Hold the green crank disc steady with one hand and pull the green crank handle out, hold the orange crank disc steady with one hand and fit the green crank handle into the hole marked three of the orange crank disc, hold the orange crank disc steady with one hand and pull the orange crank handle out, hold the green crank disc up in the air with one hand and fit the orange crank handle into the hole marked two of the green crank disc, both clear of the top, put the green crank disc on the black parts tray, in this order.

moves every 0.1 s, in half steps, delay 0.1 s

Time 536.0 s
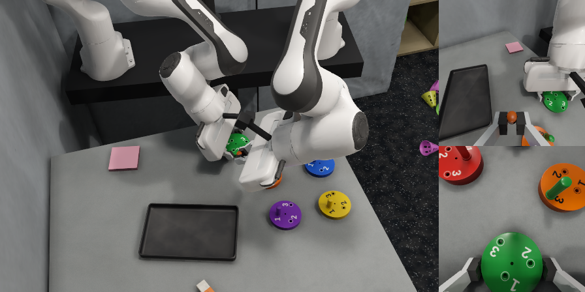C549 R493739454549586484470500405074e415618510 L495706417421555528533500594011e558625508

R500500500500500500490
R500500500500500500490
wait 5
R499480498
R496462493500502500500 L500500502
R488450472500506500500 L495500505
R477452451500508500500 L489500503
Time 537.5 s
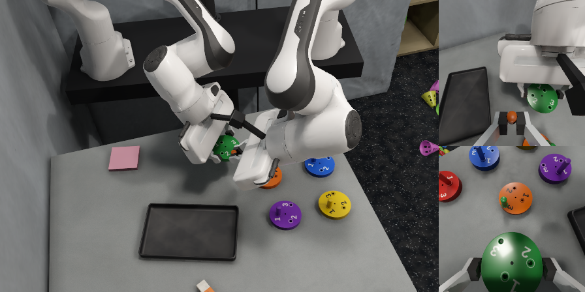C549 R485723436547586479460500409074e413610518 L491706418421555528533500594011e557624508

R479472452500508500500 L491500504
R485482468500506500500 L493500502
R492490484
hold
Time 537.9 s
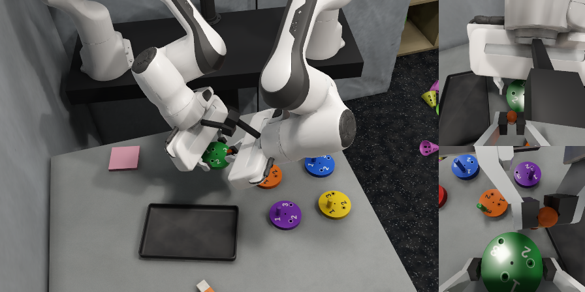C549 R481718428546586477455501411074e412610518 L489706419421555528533500594011e556624509

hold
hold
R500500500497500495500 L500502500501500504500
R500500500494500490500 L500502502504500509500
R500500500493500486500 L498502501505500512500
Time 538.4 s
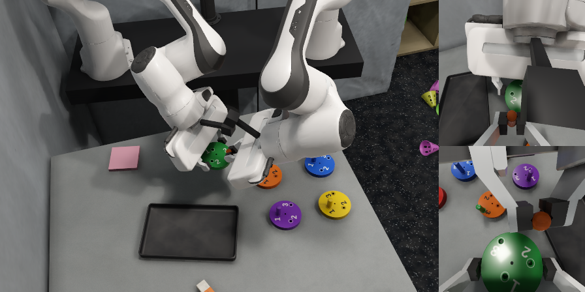C549 R481718428548584476455500411074e411610517 L489706419420553528533500594011e557625508

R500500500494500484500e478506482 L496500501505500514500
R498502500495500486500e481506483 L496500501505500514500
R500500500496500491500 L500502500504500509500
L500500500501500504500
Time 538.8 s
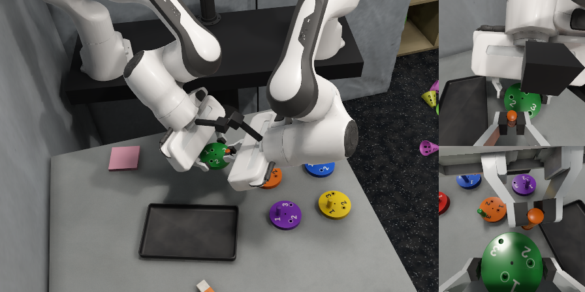C549 R481718428556578472455500411074e407611514 L488707419416545530533500594011e558627506

hold
hold
hold
L484504506500494500500
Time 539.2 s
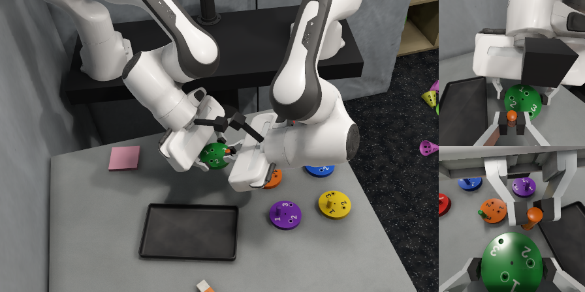C549 R481718428557577471455500411074e406611513 L488707419415543530533500594011e558627506

L469508511500488500500
L459510517500488500500
L464508514500488500500
L473506510500492500500
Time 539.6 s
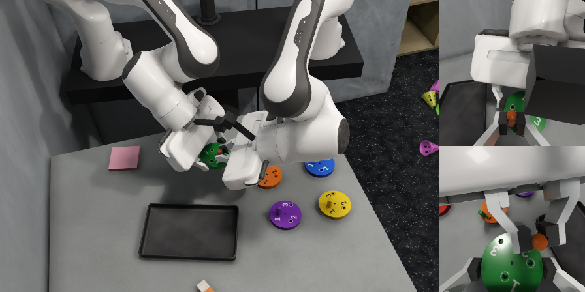C549 R481718428557577471455500411074e406611513 L481708422413542524526500597011e556624508

L480502505
L489502503
hold
L500500500500498500500
